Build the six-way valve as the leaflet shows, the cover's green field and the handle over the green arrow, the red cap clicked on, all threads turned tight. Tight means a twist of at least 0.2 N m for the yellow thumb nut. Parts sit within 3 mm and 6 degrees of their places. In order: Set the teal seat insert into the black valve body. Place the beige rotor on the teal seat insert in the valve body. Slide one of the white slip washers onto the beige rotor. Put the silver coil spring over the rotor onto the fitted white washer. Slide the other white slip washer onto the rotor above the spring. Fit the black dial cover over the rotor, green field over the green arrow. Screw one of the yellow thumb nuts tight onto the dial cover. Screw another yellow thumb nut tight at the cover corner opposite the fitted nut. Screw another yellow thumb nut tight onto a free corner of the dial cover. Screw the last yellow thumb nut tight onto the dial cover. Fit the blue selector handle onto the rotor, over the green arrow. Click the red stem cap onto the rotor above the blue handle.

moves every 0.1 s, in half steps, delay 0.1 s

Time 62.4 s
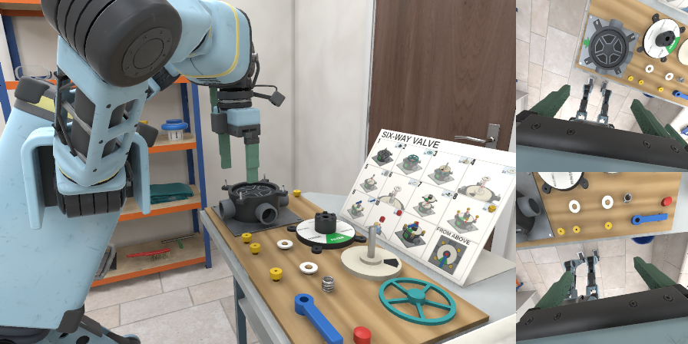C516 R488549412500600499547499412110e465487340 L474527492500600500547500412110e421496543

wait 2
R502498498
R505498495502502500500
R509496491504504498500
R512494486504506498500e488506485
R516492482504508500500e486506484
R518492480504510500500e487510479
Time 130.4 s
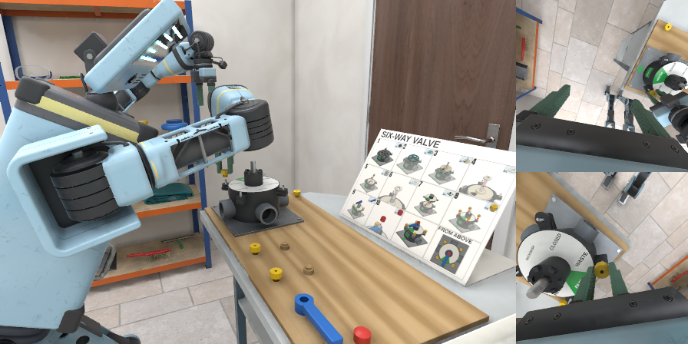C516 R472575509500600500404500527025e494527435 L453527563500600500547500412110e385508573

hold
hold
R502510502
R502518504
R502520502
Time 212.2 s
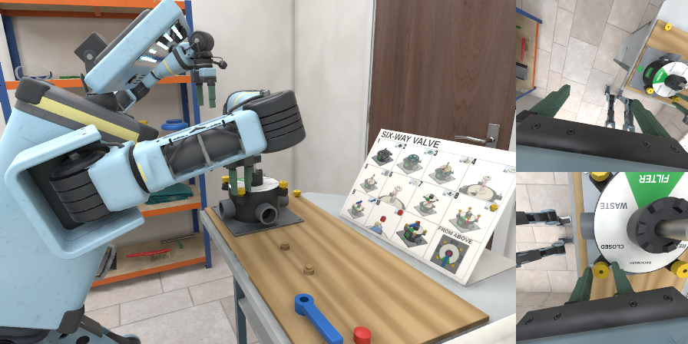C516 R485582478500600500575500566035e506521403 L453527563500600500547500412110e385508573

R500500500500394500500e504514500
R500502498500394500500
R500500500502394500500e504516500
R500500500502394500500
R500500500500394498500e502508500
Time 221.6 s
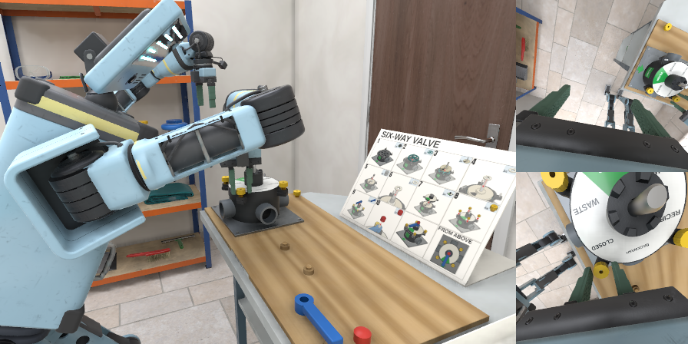C516 R486581478500600500595500532035e505519403 L453527563500600500547500412110e385508573

R500502500502390498500e506518497
R500500500502398500500
R500500500500436500500
R500500500
hold
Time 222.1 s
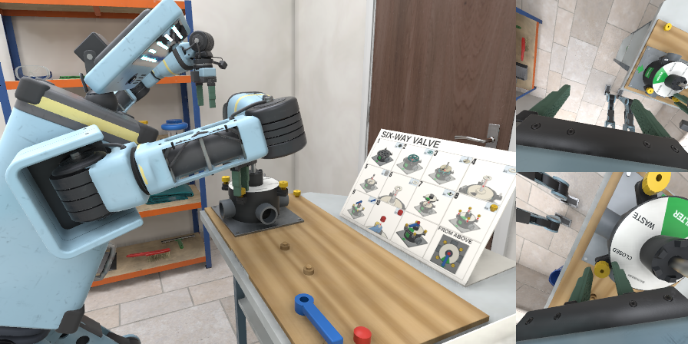C516 R485582478500600500542500591035e506524403 L453527563500600500547500412110e385508573

R500500500500500500500
R500500500
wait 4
R500502500
hold
hold
hold
R500500500500500500465
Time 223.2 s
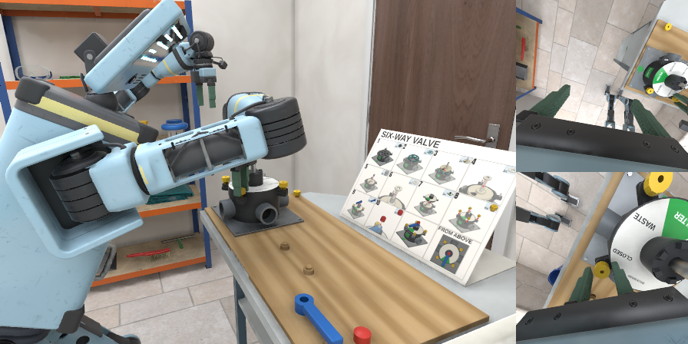C516 R485582478500600500542500591035e506524403 L453527563500600500547500412110e385508573

hold
hold
hold
R500500500500526500500
R498500500500570500500e496482498
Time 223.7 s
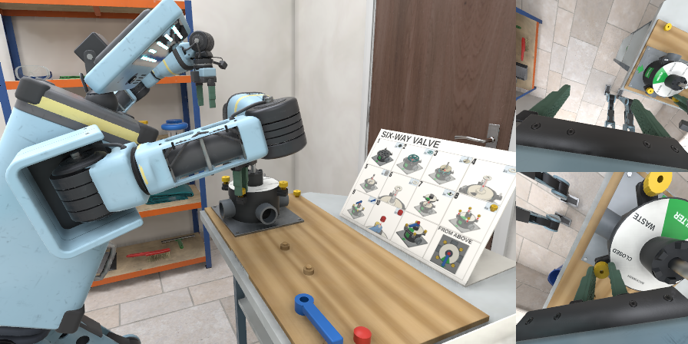C516 R485582478500600500549500587024e506524403 L453527563500600500547500412110e385508573

R500500500500598500500
R500500500498608502500
R500500500500586502500e496488500
R500500500500540500500
R500500502500510500500
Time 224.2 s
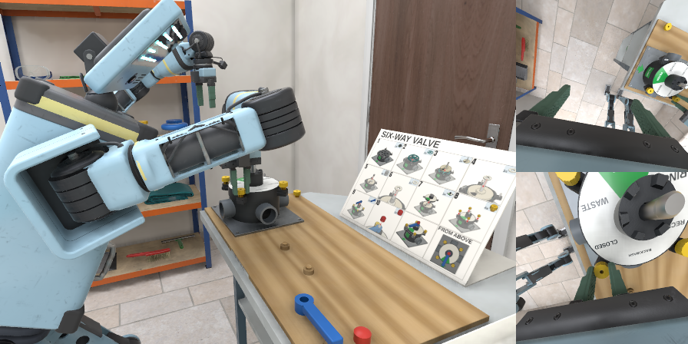C516 R485582478501600500595499531024e505520403 L453527563500600500547500412110e385508573

hold
hold
R500500502500546502500
R500500502500592502500e494482501
R502500502500608502500
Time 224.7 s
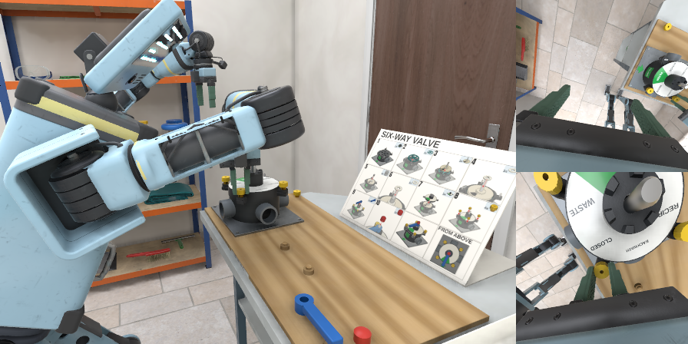C516 R485582478501600500600499506024e505519403 L453527562500600500547500412110e385508573

R502500502500602502500
R502500502500566502500
R502500502500524502500
hold
hold
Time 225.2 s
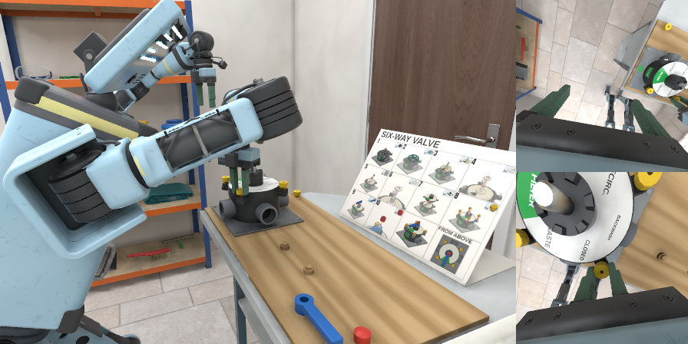C516 R485582478501600500586499449024e504516404 L453527563500600500547500412110e385508573

R504500502500546502500e496488498
R504500502500592502500
R504500502500610502500e490476501
R504500502500606502500
R504500500500566500500
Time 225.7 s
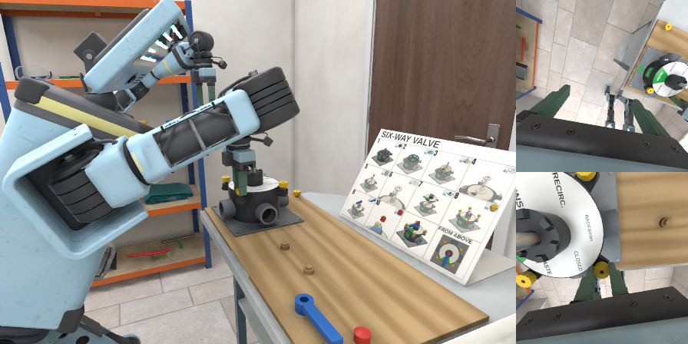C516 R485582478500600500531500405024e502511404 L453527563501600500547500412110e385508573

R504500500500526500500
hold
hold
R502500498500504500518
hold
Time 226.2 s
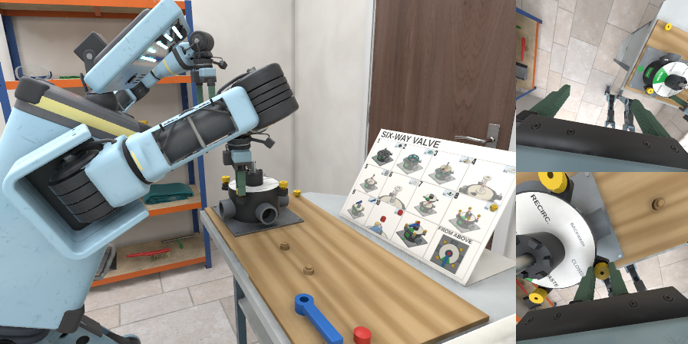C516 R485582478500600500521500402025e502511404 L453527563500600500547500412110e385508573

hold
hold
R500488502500498500500
R500468502500494500500
R511454505500486500500
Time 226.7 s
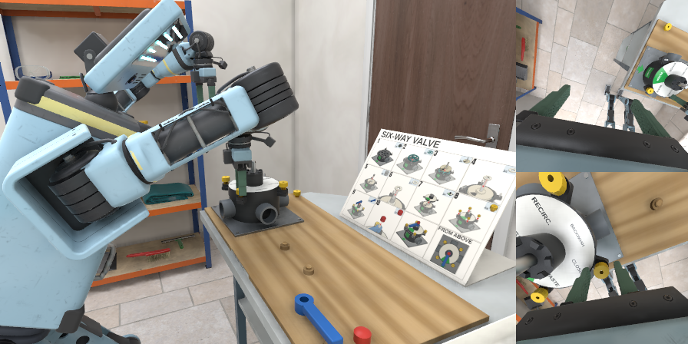C516 R485580478500600500520500402042e502510404 L453527563500600500547500412110e385508573

R530450513500474500500e494486499
R549454520500468500500
R559464525500466498500
R561480525500464500500
R557490523502464500500
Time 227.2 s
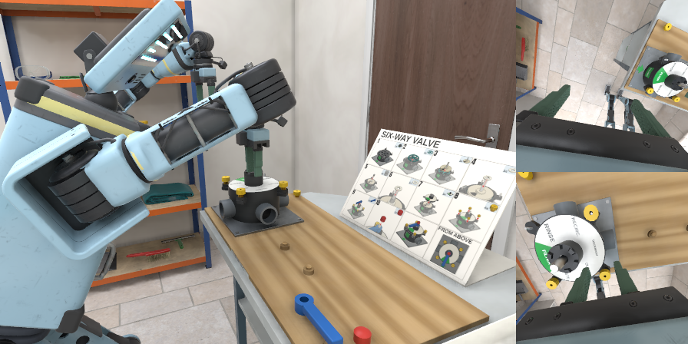C516 R498568483500600500549500413042e501510406 L453527563500600500547500412110e385508573

R559502525502464498500
R566510528500466498500e500522530
R570518528500466500500e498524536
R568520528500464498500e496526537
R568522528502464498500e497532543
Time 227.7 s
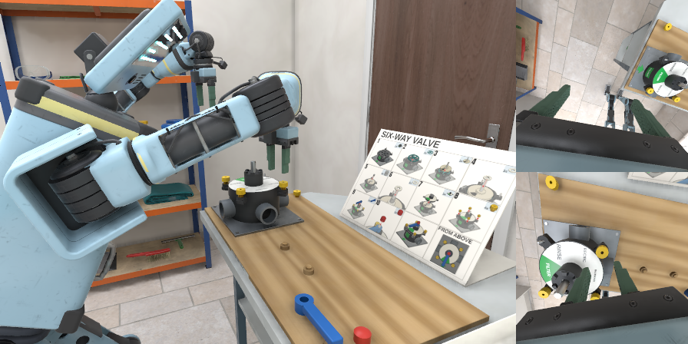C516 R516571491500600500575500433042e501517415 L453527563500600500547500412110e385508573

R570524530502464498500e494536549
R564528527500466498500e488534550
R551530522500468498500e487532546
R534524514502476498500e494524531
R515510506502488498500e497508512
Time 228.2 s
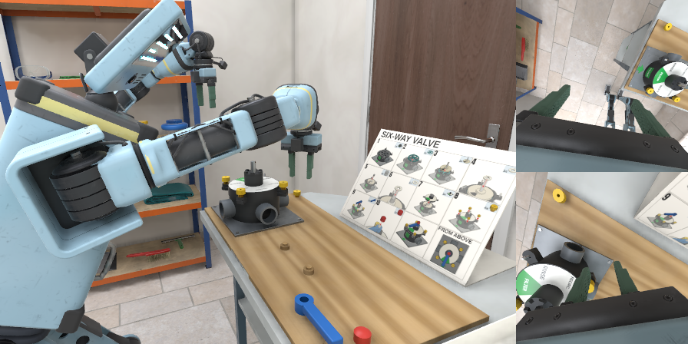C516 R531578497500600500591500458042e499526427 L453527563500600500547500412110e385508573

hold
hold
hold
B501502500
B504506500
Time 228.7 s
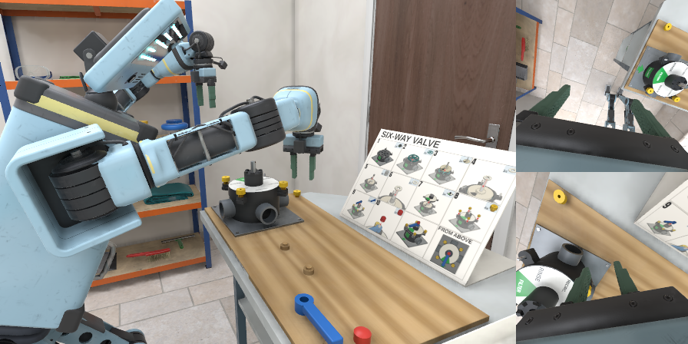C516 R532578497500600500592500460042e499526427 L453527563500600500547500412110e385508573

B507513500
B511519500
B514525500
B517529500
B518532500
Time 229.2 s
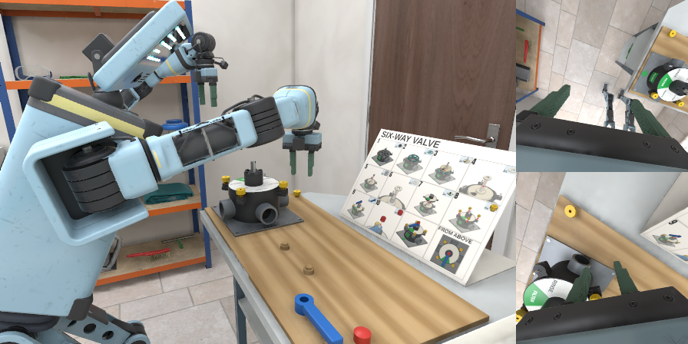C516 R532578510500600500592500460042e499526440 L453527575500600500547500412110e385508586

B519534501
B519534501
B518532500
B517528500
B514524500
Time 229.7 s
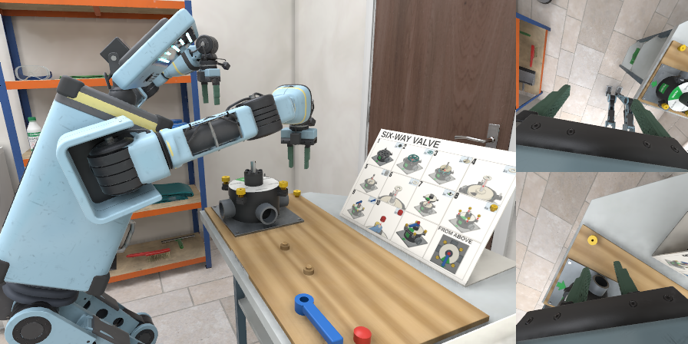C516 R532578531500600500592500460042e500526461 L454527597500600500547500412110e386508606

B511519500
B508514500
B504507500
hold
hold
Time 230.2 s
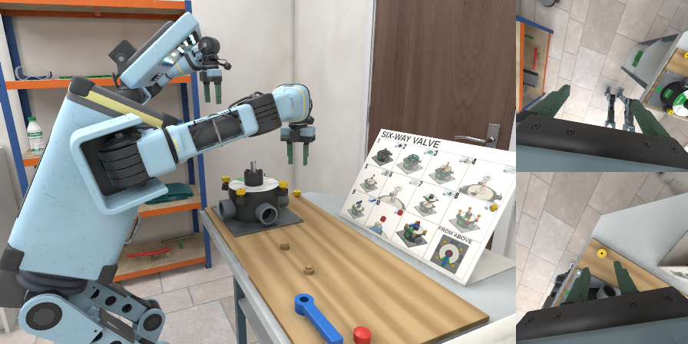C516 R533578539500600500592500460042e500526468 L454527604500600500547499412110e386508614

hold
hold
hold
hold
hold
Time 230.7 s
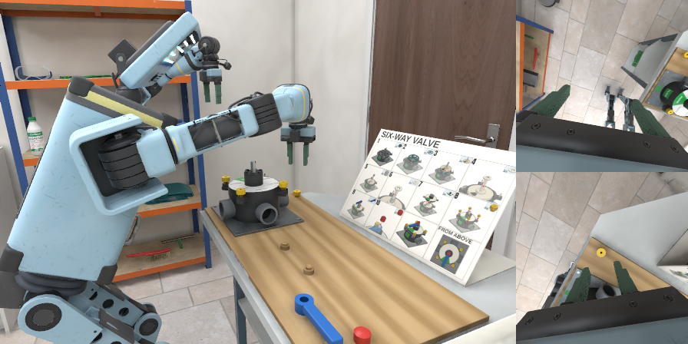C516 R533578538500600500592500460042e500526468 L454527604500600500547500412110e386508613

R500520500
R498540500
R500550500
R500548500
R498550500
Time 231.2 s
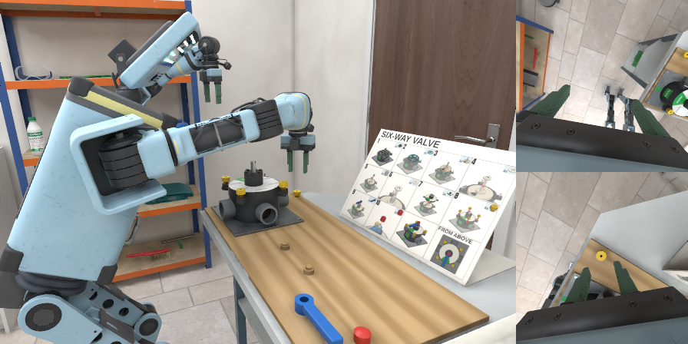C516 R532588538500600500592500460042e501531467 L454527604500600500547500412110e386508614

R498552500
R498552500
R500552500e502522502
R500548498e502520502
R498542500e500518502
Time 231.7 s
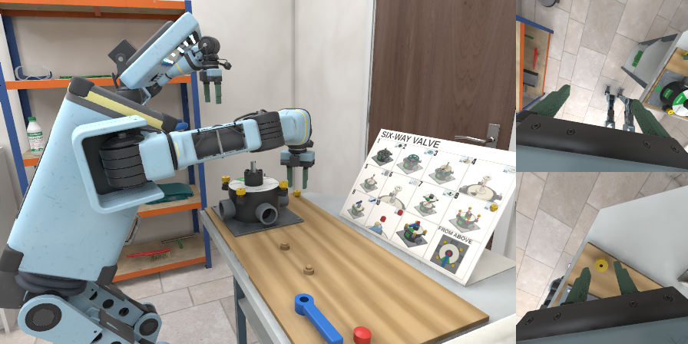C516 R532602538500600500592500460042e502538467 L454527604500600500547500412110e386508614

R500524500
R500508500
hold
hold
R500500500500500500460
R500500500500500500460
